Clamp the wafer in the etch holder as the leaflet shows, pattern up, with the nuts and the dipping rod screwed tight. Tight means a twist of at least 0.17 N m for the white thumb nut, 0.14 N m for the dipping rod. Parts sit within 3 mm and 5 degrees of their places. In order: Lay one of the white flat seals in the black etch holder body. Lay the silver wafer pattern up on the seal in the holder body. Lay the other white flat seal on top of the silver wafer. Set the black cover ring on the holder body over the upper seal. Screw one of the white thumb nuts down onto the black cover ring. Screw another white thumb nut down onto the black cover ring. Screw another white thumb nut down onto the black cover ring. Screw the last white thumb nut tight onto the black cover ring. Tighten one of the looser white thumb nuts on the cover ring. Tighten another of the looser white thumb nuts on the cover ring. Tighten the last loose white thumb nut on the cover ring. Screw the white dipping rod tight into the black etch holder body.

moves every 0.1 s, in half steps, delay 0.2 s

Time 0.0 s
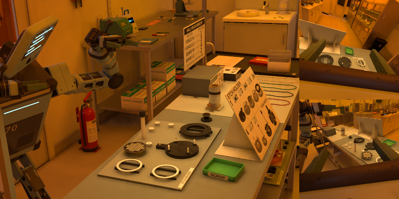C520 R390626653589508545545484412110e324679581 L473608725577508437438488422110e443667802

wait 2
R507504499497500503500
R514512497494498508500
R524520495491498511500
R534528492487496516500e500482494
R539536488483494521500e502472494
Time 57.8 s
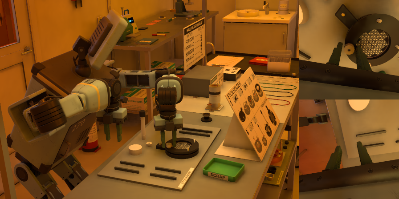C520 R456682639500600500594500465038e411628576 L510698650500600500599500512033e512650727

L500500500500452500500
L500500500500408500500e500490504
L500500500500388500500
L500500500500384500500
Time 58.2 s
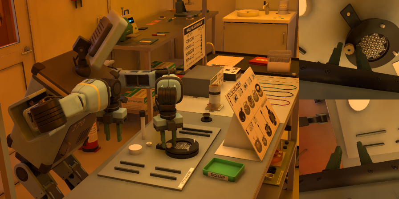C520 R456682639500600500594500465038e411628576 L510698650500600500593500537033e512650727

L500500500500382500500
L500500500499382502500
L500500500499382502500
L500500500501384503500
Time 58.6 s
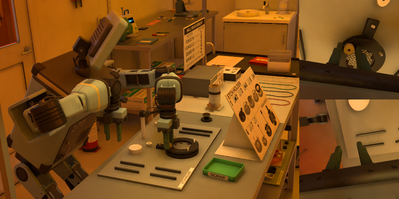C520 R456682639500600500594500465038e411628576 L510698650501600500531500595033e512648727

L500500500499384502500e499488497
L500500500500382500500
L500498500500382500500
L499500502499384502500
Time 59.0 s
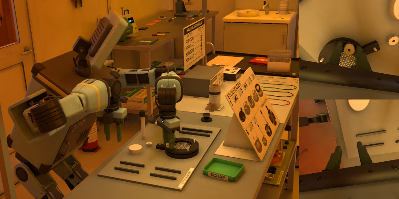C520 R456682639500600500594500465038e411628576 L510698650500600500437500578033e512646727

L500500500499384502500
L500500500502382501500
L500500500502382501500
L500500500500382500500e500486500
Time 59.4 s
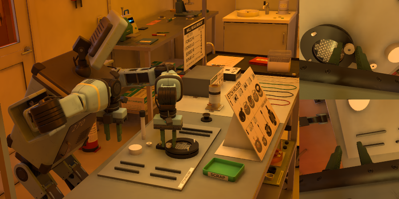C520 R456682639500600500594500465038e411628576 L510698650500600500401500512033e512645727

L500500500500384500500
L500500500500384500500
L500502500500382500500
L500500500500382500500
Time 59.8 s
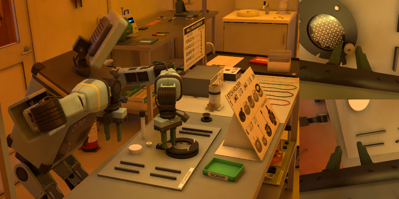C520 R456682639500600500594500465038e411628576 L510698650500600500436500423033e511643727

L500498500499382502500
L498500499499384502500e496484498
L500500500500384500500
L500500500500384500500
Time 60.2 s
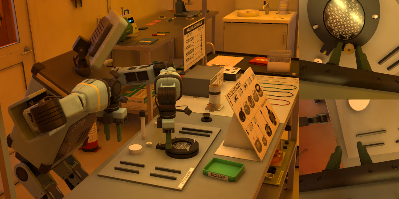C520 R456682639500600500594500465038e411628576 L510698650500600500520500402033e511640727

L500500500499384502500
L500500500501390503487
L500498500502432501500
L500500500500476500500
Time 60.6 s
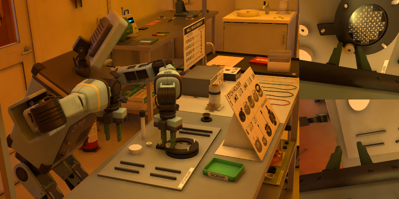C520 R456682639500600500594500465038e411628576 L510698650500600500582500443033e510638727

L500500500
L500500500500508500500
L500500500500550500494
L500500500500594500500
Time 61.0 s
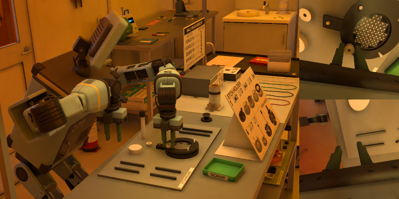C520 R456682639500600500594500465038e411628576 L510698650500600500592500460024e510637727

L500500500500614500500
L500500500500616500500
L500500500498616499500
L500500500498616499500
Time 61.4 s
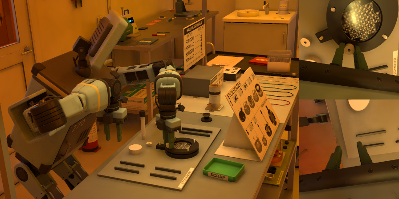C520 R456682639500600500594500465038e411628576 L510698650500600500536500407024e511640727

L500500500499618497500e502506501
L500500500499618497500
L500500500500616500500
L500500500500616500500
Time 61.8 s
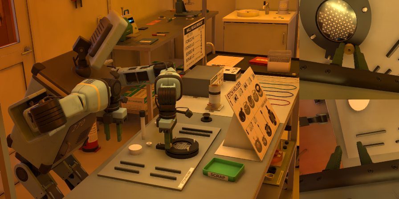C520 R456682639500600500594500465038e411628576 L510698650500600500450500413024e511642727

L500500500498618499500
L500500500498618499500
L500500500500616500500
L500500500501616498500
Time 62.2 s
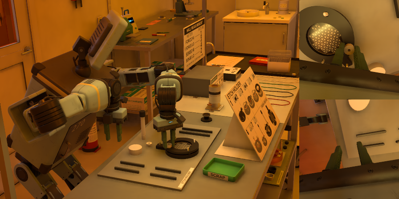C520 R456682639500600500594500465038e411628576 L510698650500600500404500473024e512644727

L500500500501618498500e499500497
L500500500500618500500
L500500500500616500500
L502500501500616500500
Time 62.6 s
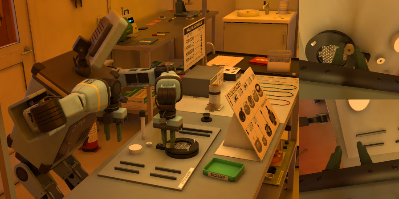C520 R456682639500600500594500465038e411628576 L510698650500600500425500566024e512646727

L502500501498618499500
L502500501498618499500
L500500500501616498500
L500500500501616498500
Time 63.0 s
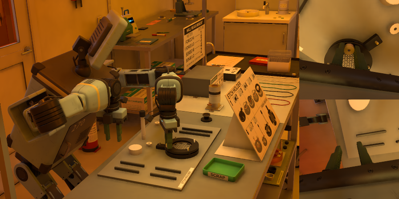C520 R456682639500600500594500465038e411628576 L510698650500600500504500600023e512648727

L500500500500618500500
L500500500500618500500
L500500500500618500500
L500500500498608499500
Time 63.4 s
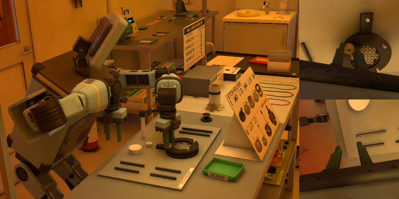C520 R456682639500600500594500465038e411628576 L510698650500600500572500569023e512649727

L500500500498568499500
hold
L502500501500504500500
hold
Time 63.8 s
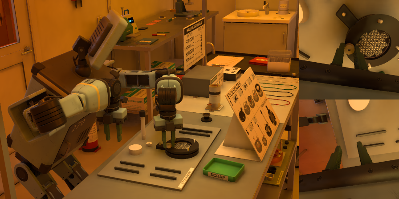C520 R456682639500600500594500465038e411628576 L510698650500600500599500513023e512650727

hold
L502500501500500500510
hold
hold
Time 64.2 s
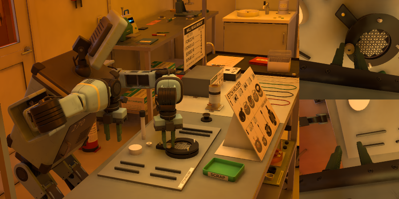C520 R456682639500600500594500465038e411628576 L510698650500600500599500512024e512650727

hold
L497496501500498500500
L498478504500496500500
L502458512500488500500
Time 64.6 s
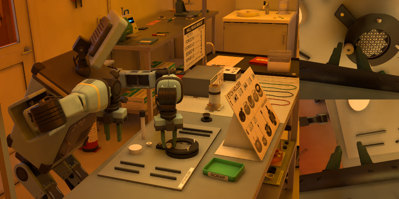C520 R456682639500600500594500465038e411628576 L510698650500600500599500512033e512650727

L504452538500456500500e513468538
L507456568500422500505e523470566
L508464586500404500500e524474579
L509472588501398503500e521476586
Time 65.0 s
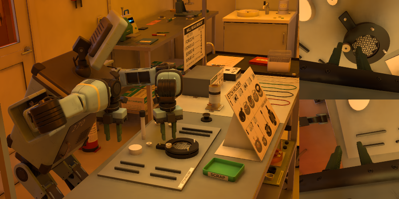C520 R456683638500600500594500465038e411628576 L511690656500600500594500535033e513646730

L509484588501398503500
L507490587501400503500
L507500587501400503500
L509504588500398500500
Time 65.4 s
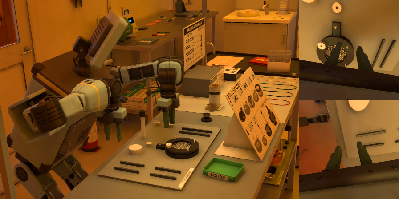C520 R456682639500600500594500465038e411628576 L512684675501600500544500590038e518641749

L510508586500398500500e498496588
L508514586501398503500e493496590
L508520586501400503500
L510526586502400501500
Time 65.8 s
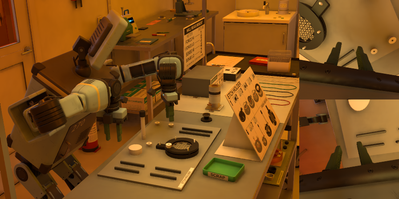C520 R456682639500600500594500465038e411628576 L514685694501600499469501595038e519640768

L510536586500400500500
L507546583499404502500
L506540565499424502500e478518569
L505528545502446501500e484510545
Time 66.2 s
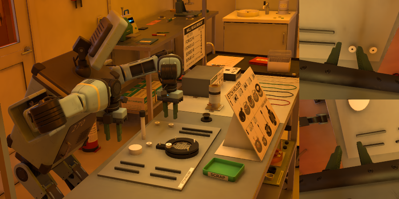C520 R456682639500600500594500465038e411628576 L516694715500600500408500540038e514644792

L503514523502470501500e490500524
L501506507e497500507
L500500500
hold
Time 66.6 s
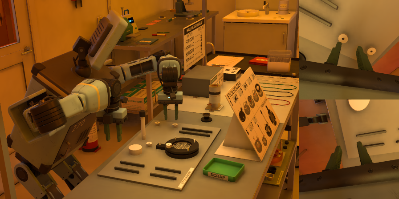C520 R456682639500600500594500465038e411628576 L516698721500600500401500515038e512645798

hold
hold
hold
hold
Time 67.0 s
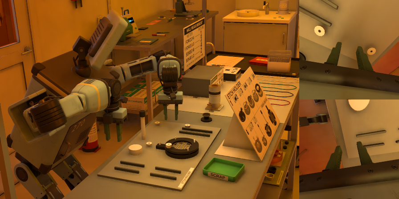C520 R456682639500600500594500465038e411628576 L516698721500600500401500515038e512646798

hold
L520500489500484500500
L539500479500464500500
L545500475500434500500
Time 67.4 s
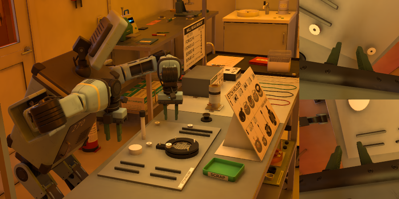C520 R456682639500600500594500465038e411628576 L518697720500600500401500510038e512645797

L541500478500408500500
L533500483500394500500e506490481
L522500488500394500500e503488486
L519500491500392500500e503492488
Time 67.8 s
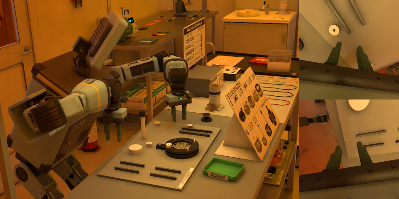C520 R456682639500600500594500465038e411629576 L527698716500600500413500450038e514645792

L519500491500392500500e503492488
L516500492500394500500e502492490
L516498492500394500500
L514500493500394500500
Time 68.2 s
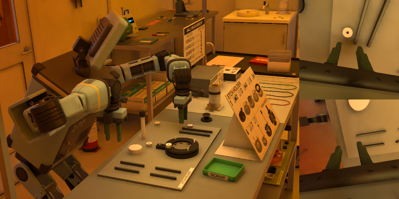C520 R456682639500600500594500465038e411628576 L531698714500600500477500403038e515643789

L511500494500392500500
L511500494500394500500e500492494
L511500494500398500500e500490494
L509500495500414500500e500492494
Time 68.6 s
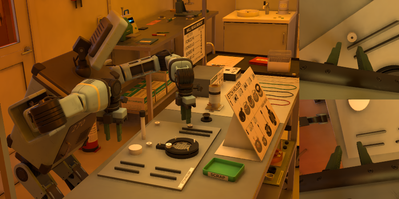C520 R456682639500600500594500465038e411629576 L534698712500600500555500416038e515642787

L508500497500438500500e500492496
L503500497500466500500
L501498498
hold
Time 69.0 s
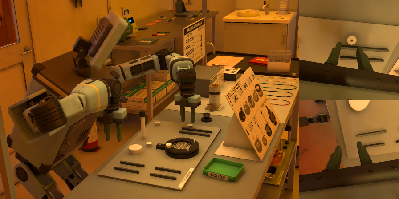C520 R456682639500600500594500465038e411629576 L535697712500600500587500450038e515641786

hold
L510510508500498500500
L517522516500496500500
L513530512
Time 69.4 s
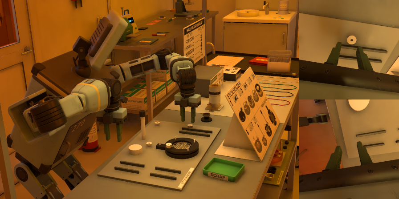C520 R456682639500600500594500465038e411628576 L536698712500600500588500452038e515641786

L505532504
L500524500
L500514500
L500506500
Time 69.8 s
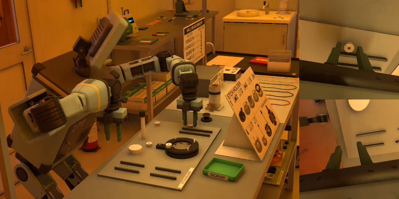C520 R456682639500600500594500465038e411628576 L538704714500600500588500453038e516643787

hold
L500500500
hold
L500500500500500500482
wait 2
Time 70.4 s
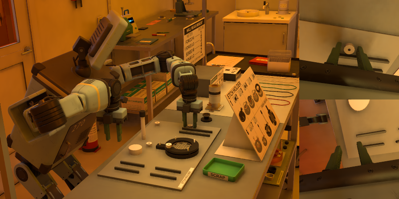C520 R456682639500600500594500465038e411628576 L538705714500600500588500453038e516644787

hold
L500496500
L500476496500500500494
L500454485500496500500
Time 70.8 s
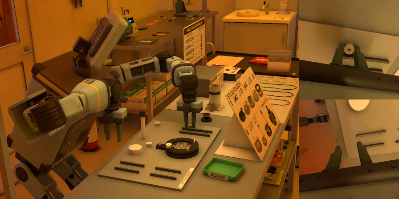C520 R456682639500600500594500465038e411628576 L538705714500600500588500453024e516644787

L498450452500488500500
L498456415500482500500
L499464392500476500500e511470394
L499472383500474500500
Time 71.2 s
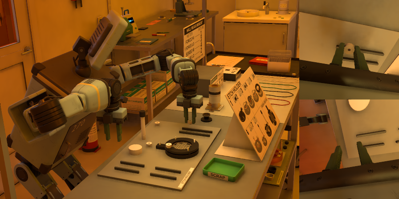C520 R456682639500600500594500465038e411628576 L538696706500600500591500459024e517640778

L497480382500474500500
L496488379498474499500
L498498380498474499500
L499508387498474499500
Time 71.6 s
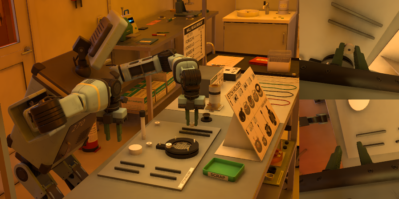C520 R456682639500600500594500465038e411628576 L537690681500600501597500477024e517636752

L498512410498480499500
L499510439498486499500
L501506470
L501502492500498500500
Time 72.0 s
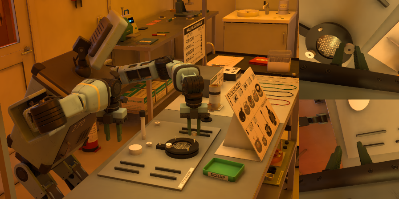C520 R456682638500600500594500465038e411628576 L537691660500600500600500493024e513638734

hold
hold
L500506515
L501512529
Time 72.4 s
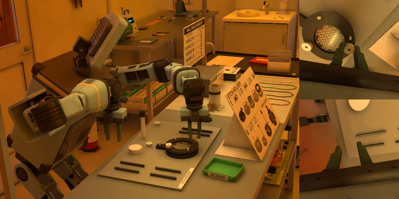C520 R456682639500600500594500465038e411628576 L537692656500600500600500496024e511639729

L503510523
L501508509
L500508500
L500510500
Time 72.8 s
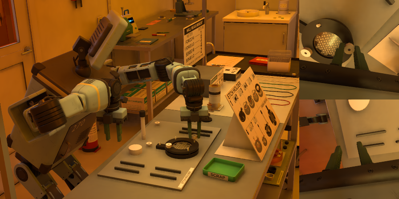C520 R456682639500600500594500465038e411628576 L537694660500600500600500496024e513639734

L500514500
L500514500
L500510500
hold
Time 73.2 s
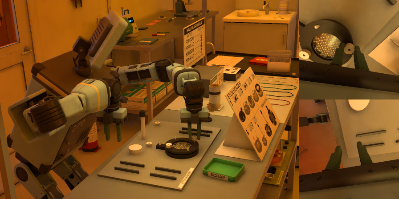C520 R456682639500600500594500465038e411628576 L537696661500600500600500496024e514640734

hold
L500506500500548500500
L500506500501598498500
L500506500501618498500
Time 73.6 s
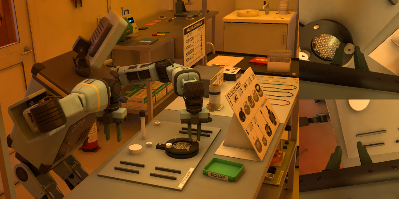C520 R456682639500600500594500465038e411628576 L537697661500600500600500492024e514640734

L500506500500618500500
L500506500500618500500
L500506500500620500500
L500504500500620500500
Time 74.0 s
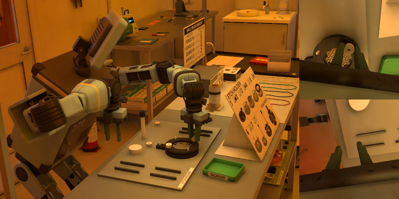C520 R456682639500600500594500465038e411628576 L537697661500600500549500413024e514643734

L500504500498618499500
L500504500498620499500e503502503
L500504500500620500500
L500504500501618498500
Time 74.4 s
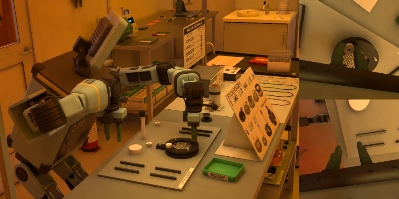C520 R456682639500600500594500465038e411628576 L537697661500600500463500407024e515644734

L500504500498618499500
L500504500500620500500
L502504501501620498500
L502504501500618500500
